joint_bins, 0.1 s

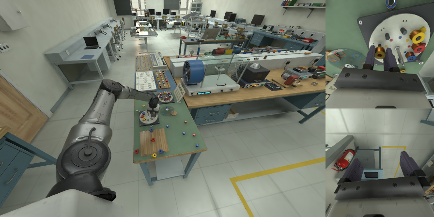R joints 10 112 4 107 115 -96 17, 363 -514 478, 0 0 -100, 0 100 0, 94. L joints 61 84 -98 73 99 -53 45, 345 700 56, 1 1 -100, -85 52 0, 24. Torso joints 463. Base. Head 69 45. Camera 189 76 751, 25 67 -70, 93 -36 0

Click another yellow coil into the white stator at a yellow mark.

128 128 128 128 128 128 128 255 126 126 128 126 129 130 127 0 128 128 128 128 128 128
